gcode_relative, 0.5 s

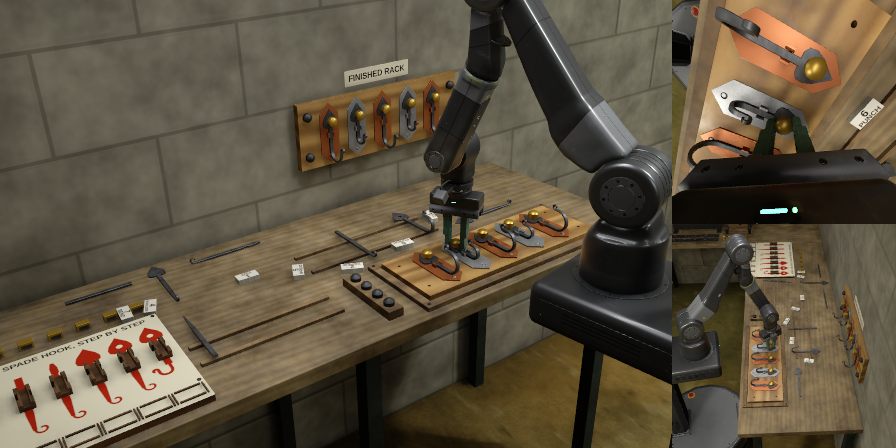R 441 8 844, 0 0 -100, 93 37 0, 24. Base. Camera -457 1108 1572, 69 -58 -43, -66 -75 -5

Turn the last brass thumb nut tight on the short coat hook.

G91 G1 X-0.2 Y-0.4 Z-0.2 A0.3 B0.0 C-9.1 S16.3
